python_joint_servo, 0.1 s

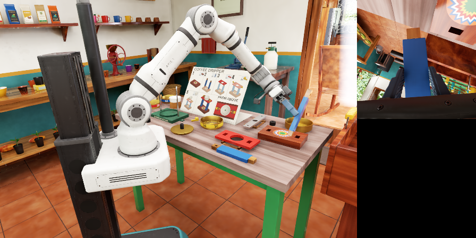R joints -14 40 95 -68 59 95, 693 -29 150, 33 -74 -59, 66 63 -41, 43. Torso joints 483. Base. Camera 127 -784 477, 11 93 -36, 99 -15 -6
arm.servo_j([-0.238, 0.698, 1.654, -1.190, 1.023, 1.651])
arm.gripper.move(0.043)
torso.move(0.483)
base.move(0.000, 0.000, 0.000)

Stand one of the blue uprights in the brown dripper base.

arm.servo_j([-0.267, 0.702, 1.686, -1.369, 0.953, 2.061])
arm.gripper.move(0.031)
